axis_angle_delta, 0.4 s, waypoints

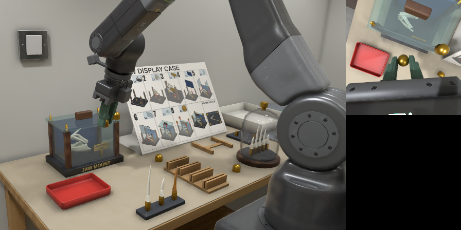R 613 82 158, 29 11 -95, 43 -90 3, 24. Base. Camera -178 545 436, 72 -64 -27, -66 -75 4

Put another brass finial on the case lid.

position: 4.0 7.0 3.5; rotation: 0.21 0.25 -0.94 3.3; gripper: 1.6
base: 0.0 0.0 0.0
